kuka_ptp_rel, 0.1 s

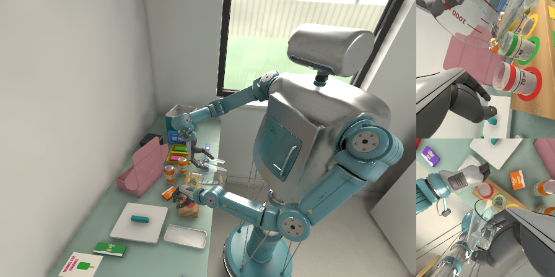R joints 46 35 -48 91 85 -102 71, 354 -136 241, -78 48 -39, 41 -6 -91, 42, tips 15 19 124, 21 76 125, 4 77 124. L joints 30 6 -55 70 9 -23 -11, 521 -54 100, 55 -5 -83, -38 87 -31, 6, tips 15 -32 124, 16 -62 125, 6 -44 74. Torso joints 454. Base. Camera 568 497 837, -25 -78 -57, -96 28 4

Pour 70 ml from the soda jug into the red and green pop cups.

R: PTP_REL {A1 0.25, A2 -0.19, A3 -0.03, A4 -0.43, A5 -0.02, A6 -0.10, A7 -0.16}
R: GRIP(27.1)
L: GRIP(6.7)
